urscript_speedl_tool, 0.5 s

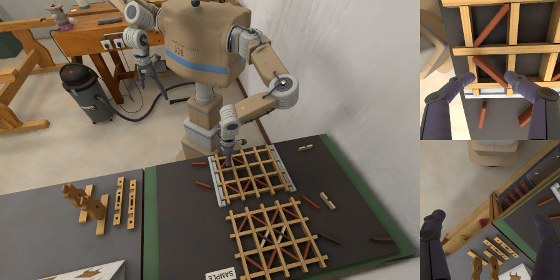R -277 543 706, 0 100 0, 83 0 -56, 126, tips 0 -74 146, 0 74 147. L 48 801 499, -2 100 3, 19 3 -98, 42, tips 0 29 146, 0 -30 147. Base. Camera 881, -3 79 61, 100 4 0

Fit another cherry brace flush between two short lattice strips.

speedl(in_tool([0.001, 0.000, -0.001, 0.00, 0.00, 0.00]), a=5) # right
rq_move(0) # right
set_thumb([0.000, 0.000, 0.000]) # right
set_index([0.000, 0.000, 0.000]) # right
speedl(in_tool([-0.006, 0.004, 0.006, -0.04, 0.03, 1.34]), a=5) # left
rq_move(171) # left
set_thumb([0.000, 0.000, 0.000]) # left
set_index([0.000, 0.002, 0.000]) # left
set_base([0.000, 0.000, 0.000])
